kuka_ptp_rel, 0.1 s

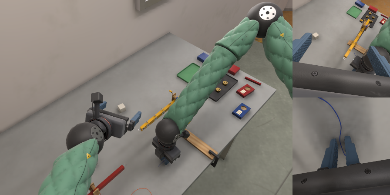R joints 120 25 -128 123 -77 56 4, 599 -23 14, 0 0 -100, -99 16 0, 15. L joints 140 49 -131 118 -22 20 -46, 718 80 337, 31 -83 -47, -94 -35 0, 110. Torso joints 514. Camera 338 392 939, 44 -50 -74, -76 -66 0

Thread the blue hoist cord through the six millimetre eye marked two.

R: PTP_REL {A1 -0.22, A2 -0.06, A3 -0.09, A4 -0.03, A5 -0.28, A6 -0.12, A7 0.14}
L: PTP_REL {A1 -0.15, A2 0.01, A3 -0.03, A4 0.07, A5 -0.06, A6 -0.14, A7 -0.09}
SET_torso({t1 2.0})
